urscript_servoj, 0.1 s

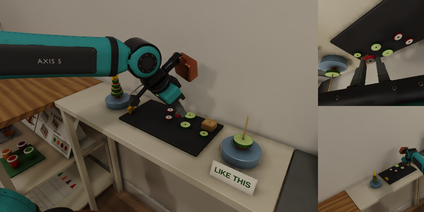R joints 33 -27 127 2 47 -3, 433 -235 100, 47 -27 -84, 51 86 1, 24. Camera -76 -454 429, 76 43 -49, 48 -87 -3
servoj([0.5762, -0.4694, 2.2193, 0.0363, 0.8176, -0.0506])
rq_move(200)

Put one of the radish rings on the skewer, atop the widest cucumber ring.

servoj([0.6866, -0.4061, 2.1319, 0.0152, 0.8341, -0.0317])
rq_move(253)
